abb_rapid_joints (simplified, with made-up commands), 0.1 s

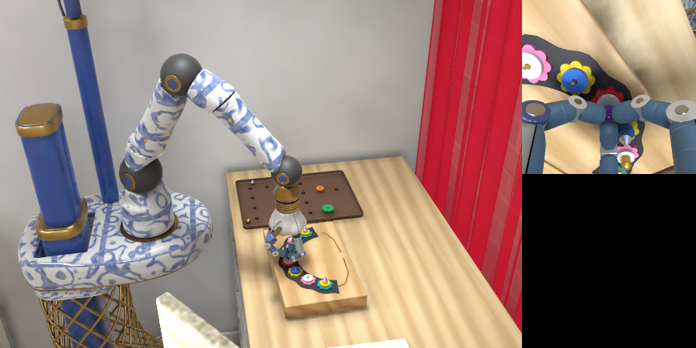R joints 36 23 10 116 -5 41 -138, 420 -187 907, 1 0 -100, -43 90 0, 8, tips 0 -12 132, 11 6 133, -10 6 133. Torso joints 522. Base. Camera 245 -1366 1871, 8 85 -52, 99 -12 -4
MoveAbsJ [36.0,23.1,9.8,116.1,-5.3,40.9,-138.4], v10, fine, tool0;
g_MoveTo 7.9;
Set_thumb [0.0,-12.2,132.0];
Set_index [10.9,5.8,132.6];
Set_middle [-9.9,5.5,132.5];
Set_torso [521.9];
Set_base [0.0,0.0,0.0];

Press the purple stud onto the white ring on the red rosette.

MoveAbsJ [36.0,23.2,9.8,116.2,-5.3,40.6,-138.4], v20, fine, tool0;
g_MoveTo 0.0;
Set_thumb [0.0,-8.1,129.1];
Set_index [3.4,1.9,127.2];
Set_middle [-3.0,2.1,127.3];
Set_base [0.1,-0.1,0.0];
